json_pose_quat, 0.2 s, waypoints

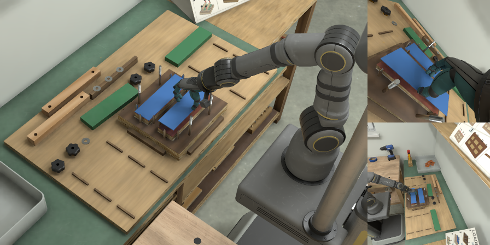R 438 63 115, 1 0 -100, 100 -1 1, 40, tips 13 14 104, 17 66 105, 4 69 105. Base. Camera -124 963 1326, 34 -53 -78, -80 -59 6
{"arm": {"position": [0.438, 0.063, 0.115], "rotation": [0.003, 0.710, 0.705, 0.001], "gripper": 0.040, "thumb": [0.013, 0.014, 0.104], "index": [0.017, 0.066, 0.105], "middle": [0.004, 0.069, 0.105]}, "base": [0.000, 0.000, 0.000]}

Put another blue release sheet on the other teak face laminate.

{"arm": {"position": [0.437, 0.064, 0.099], "rotation": [0.001, 0.708, 0.706, -0.001], "gripper": 0.026, "thumb": [0.013, 0.024, 0.103], "index": [0.017, 0.062, 0.105], "middle": [0.004, 0.065, 0.104]}, "base": [0.000, 0.001, 0.000]}
